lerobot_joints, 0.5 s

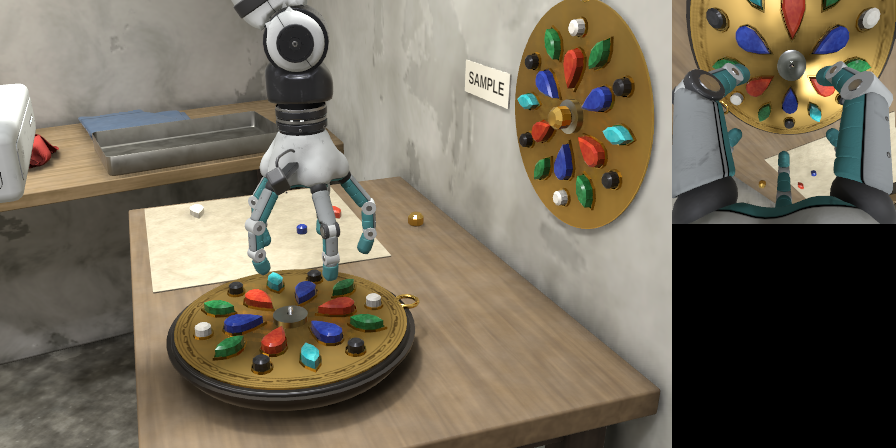R joints 20 27 121 0 32 -113, 479 -153 116, 0 -1 -100, -5 100 -1, 122, tips 0 -71 147, 65 -21 147, 40 56 147, -40 55 147, -65 -21 147. Torso joints 748. Base. Camera 258 -916 470, 30 88 -38, 94 -33 -3
{"j1.pos": 20.0, "j2.pos": 27.0, "j3.pos": 120.8, "j4.pos": -0.5, "j5.pos": 31.9, "j6.pos": -112.6, "grip.pos": 77, "thumb_x.pos": 0.0, "thumb_y.pos": -70.9, "thumb_z.pos": 146.8, "index_x.pos": 64.9, "index_y.pos": -21.1, "index_z.pos": 146.6, "middle_x.pos": 40.2, "middle_y.pos": 55.7, "middle_z.pos": 147.1, "ring_x.pos": -39.9, "ring_y.pos": 54.6, "ring_z.pos": 146.9, "little_x.pos": -64.8, "little_y.pos": -21.0, "little_z.pos": 146.8, "t1.pos": 748.4, "forward.pos": 0.0, "left.pos": 0.0, "turn_left.pos": 0.0}

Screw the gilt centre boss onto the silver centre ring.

{"j1.pos": 12.4, "j2.pos": 31.2, "j3.pos": 113.9, "j4.pos": 0.3, "j5.pos": 34.8, "j6.pos": -113.8, "grip.pos": 55, "thumb_x.pos": 0.0, "thumb_y.pos": -56.5, "thumb_z.pos": 146.8, "index_x.pos": 43.9, "index_y.pos": -14.7, "index_z.pos": 146.6, "middle_x.pos": 27.7, "middle_y.pos": 38.6, "middle_z.pos": 147.0, "ring_x.pos": -26.8, "ring_y.pos": 37.6, "ring_z.pos": 146.9, "little_x.pos": -44.1, "little_y.pos": -14.4, "little_z.pos": 146.8, "t1.pos": 748.4, "forward.pos": 0.0, "left.pos": 0.2, "turn_left.pos": 0.0}
